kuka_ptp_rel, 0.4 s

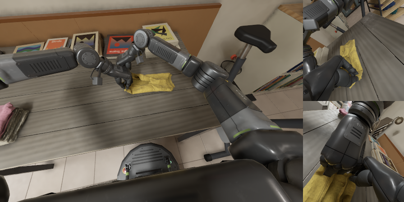R joints 82 11 -68 66 89 -66 -38, 589 53 802, 0 5 -100, 11 99 5, 0, tips 15 42 125, 22 55 127, 2 51 126, -13 47 121, -28 48 109. L joints 105 39 -105 101 106 -45 -26, 498 55 804, -1 5 -100, -17 98 5, 0, tips 15 -37 126, 22 -51 126, 7 -52 126, -13 -47 122, -28 -49 109. Torso joints 181. Base. Head -9 52. Camera 162 -25 1244, 46 -8 -88, -15 -99 2

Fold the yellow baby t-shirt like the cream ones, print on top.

R: PTP_REL {A1 -0.21, A2 3.59, A3 2.44, A4 3.51, A5 1.85, A6 -0.83, A7 -0.57}
L: PTP_REL {A1 2.65, A2 -3.50, A3 0.42, A4 -0.79, A5 -0.18, A6 -2.69, A7 4.08}
